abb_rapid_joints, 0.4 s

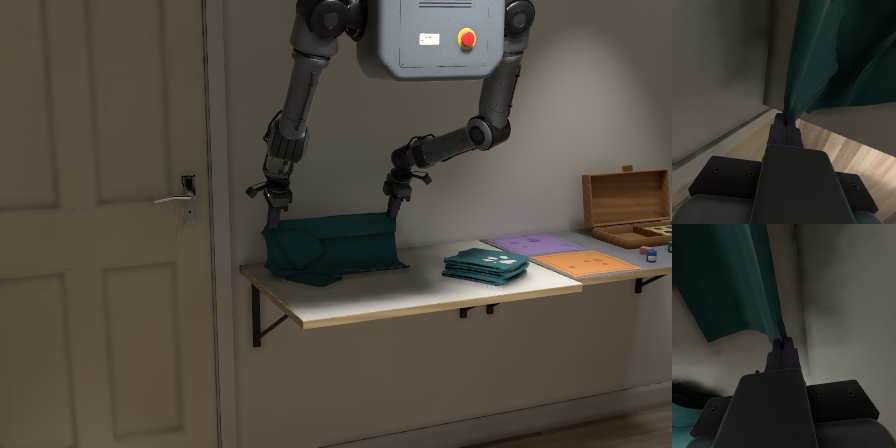R joints 20 9 -21 60 -10 -52 -60, 604 -198 160, 43 0 -90, 90 1 43, 4. L joints 19 9 -21 61 -10 -52 -60, 600 204 160, 43 0 -90, -90 -1 -43, 4. Torso joints 786. Base. Camera -1898 975 726, 91 -36 -21, -37 -93 -1
T_ROB_R: MoveAbsJ [20.0,8.7,-21.3,60.5,-10.1,-51.6,-60.3], vmax, fine, tool0;
T_ROB_R: g_MoveTo 3.5;
T_ROB_L: MoveAbsJ [19.3,9.3,-20.8,61.5,-10.4,-52.0,-59.5], vmax, fine, tool0;
T_ROB_L: g_MoveTo 3.5;
Set_torso [786.0];
Set_base [0.0,0.0,0.0];

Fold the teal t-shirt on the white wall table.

T_ROB_R: MoveAbsJ [15.3,10.4,-22.3,65.7,-8.8,-51.0,-59.5], vmax, fine, tool0;
T_ROB_R: g_MoveTo 2.7;
T_ROB_L: MoveAbsJ [14.8,10.9,-22.3,66.5,-8.5,-51.1,-58.7], vmax, fine, tool0;
T_ROB_L: g_MoveTo 0.7;
Set_base [0.1,0.1,0.0];
